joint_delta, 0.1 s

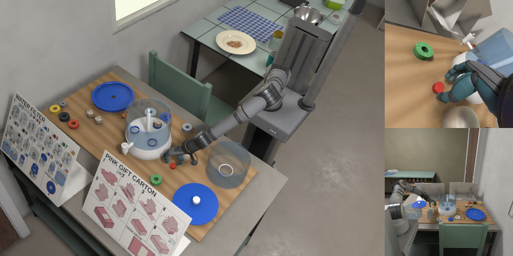R joints -19 66 -38 82 0 23 71, 578 -153 48, 0 0 -100, 43 -91 0, 40, tips 13 13 105, 20 65 106, 5 66 105. Torso joints 579. Base. Camera 1314 358 1317, -57 -34 -75, -62 78 11

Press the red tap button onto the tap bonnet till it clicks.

R506534504480506489512499t500500500i500500500m500500500 B500500500
